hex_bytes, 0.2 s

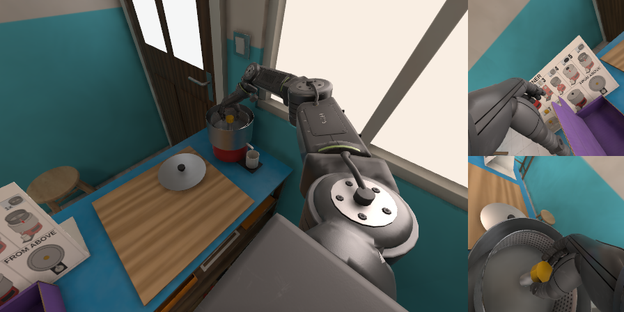R -17 468 654, 0 100 0, -100 0 5, 39, tips 13 14 104, 18 66 105, 3 65 105, -11 65 103, -23 68 92. L -527 303 -62, 0 100 0, 73 0 -68, 81, tips 13 10 103, 18 -89 104, 3 -90 105, -11 -90 102, -24 -88 86. Base. Head -47 47. Camera 666, 0 73 68, 100 0 0

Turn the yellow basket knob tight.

8067FF80280180386CA178018338008007D18008007CC8008007C88008017CB800800800800800800800000800800800800800800800800800800800800800800800800800800800800
